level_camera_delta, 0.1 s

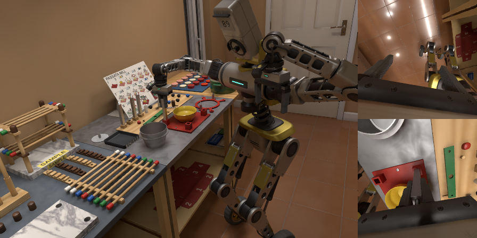R -142 575 1420, 0 100 0, -85 0 52, 18. L 278 383 867, 0 100 0, -46 0 89, 110. Base. Camera 709, -4 43 90, 100 10 0

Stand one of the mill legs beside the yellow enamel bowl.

R500514500500500500482 B500500500
